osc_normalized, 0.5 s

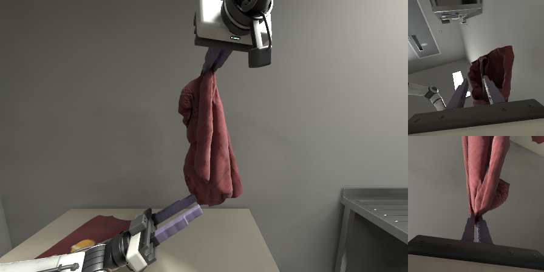R 561 -56 744, 97 17 -17, -18 98 0, 8. L 513 -10 370, 22 -90 38, 97 23 -2, 47. Base. Head -5 8. Camera 162 -8 613, 99 -8 -14, -9 -100 0

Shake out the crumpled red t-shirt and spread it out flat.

[0.000, 0.000, 0.000, 0.000, 0.000, 0.000, 0.93, 0.045, -0.109, 0.056, -0.385, -0.112, -0.086, 0.27, 0.000, 0.000, 0.000, 0.000, 0.000]
